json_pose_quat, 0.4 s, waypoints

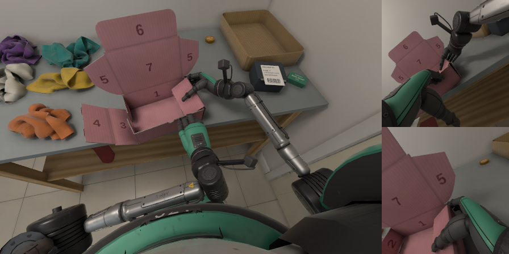R 544 -88 843, 9 88 -46, 98 -16 -11, 96, tips 16 -8 123, 21 101 125, 4 106 125, -12 107 122, -28 104 102. L 347 -89 823, 43 2 -90, -90 -4 -43, 96, tips 15 12 123, 21 -106 124, 4 -106 125, -12 -105 122, -28 -105 102. Base. Camera 121 -16 1285, 49 -12 -86, -20 -98 2
{"right": {"position": [0.544, -0.088, 0.843], "rotation": [0.369, -0.668, -0.534, -0.363], "gripper": 0.096, "thumb": [0.016, -0.008, 0.123], "index": [0.021, 0.101, 0.125], "middle": [0.004, 0.106, 0.125], "ring": [-0.012, 0.107, 0.122], "little": [-0.028, 0.104, 0.102]}, "left": {"position": [0.347, -0.089, 0.823], "rotation": [0.157, -0.706, 0.674, -0.151], "gripper": 0.096, "thumb": [0.015, 0.012, 0.123], "index": [0.021, -0.106, 0.124], "middle": [0.004, -0.106, 0.125], "ring": [-0.012, -0.105, 0.122], "little": [-0.028, -0.105, 0.102]}, "base": [0.000, 0.000, 0.000]}

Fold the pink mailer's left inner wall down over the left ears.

{"right": {"position": [0.538, -0.091, 0.842], "rotation": [0.363, -0.662, -0.537, -0.376], "gripper": 0.093, "thumb": [0.014, -0.008, 0.123], "index": [0.021, 0.094, 0.127], "little": [-0.028, 0.105, 0.102]}, "left": {"position": [0.358, -0.072, 0.822], "rotation": [0.148, -0.670, 0.711, -0.156], "thumb": [0.015, 0.012, 0.124], "ring": [-0.012, -0.107, 0.121]}}
